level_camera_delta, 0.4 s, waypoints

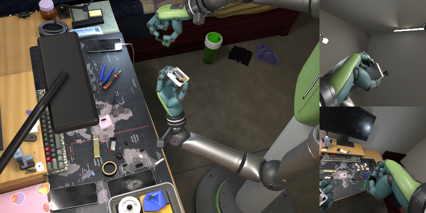R 56 799 785, -22 97 -13, -92 -17 34, 5, tips 18 32 107, 19 60 108, 6 44 63, -10 43 56, -22 42 51. L 110 819 642, 34 -93 13, 74 19 -64, 48, tips 15 -18 124, 24 -81 125, 6 -81 125, -10 -43 56, -22 -42 51. Camera 1144, 6 83 55, 100 -7 0

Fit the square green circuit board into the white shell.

R595495408491538507495t501508496i502492496m500500501r500500500l501500500 L500500500500500500485t503466489i499519497m500518495r500500500l501501501
